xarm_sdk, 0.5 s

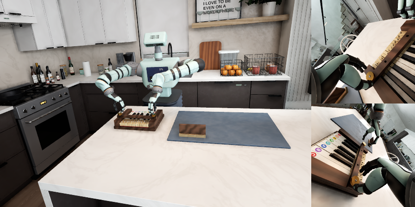R 616 -116 1018, 0 0 -100, 28 96 0, 34, tips 13 16 104, 20 63 105, 6 63 105. L 611 111 1015, 0 -1 -100, -100 8 0, 34, tips 13 -16 105, 20 -63 105, 5 -62 105. Base. Camera 1672 481 1450, -90 -30 -33, -29 95 -8
right.set_servo_cartesian([616.0, -116.1, 1017.5, 179.9, -0.2, 163.6])
right.set_gripper_position(356)
right.move_thumb(12.7, 16.4, 104.2)
right.move_index(20.0, 62.8, 105.4)
right.move_middle(5.7, 62.7, 105.1)
left.set_servo_cartesian([611.3, 111.5, 1015.3, -179.8, -0.4, -94.8])
left.set_gripper_position(354)
left.move_thumb(12.8, -16.4, 104.7)
left.move_index(20.2, -62.8, 105.4)
left.move_middle(5.1, -62.3, 104.9)
base.move(0.0, 0.0, 0.0)

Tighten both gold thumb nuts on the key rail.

right.set_servo_cartesian([615.5, -115.0, 1014.2, 179.6, 0.0, 175.3])
right.set_gripper_position(359)
right.move_thumb(12.9, 16.2, 104.2)
right.move_middle(5.7, 62.2, 104.9)
left.set_servo_cartesian([611.4, 111.6, 1015.2, -179.9, -0.5, -94.9])
left.set_gripper_position(356)
left.move_thumb(12.9, -16.5, 104.6)
left.move_index(20.3, -62.9, 105.4)
left.move_middle(5.1, -62.2, 104.9)
base.move(0.0, -0.2, 0.0)
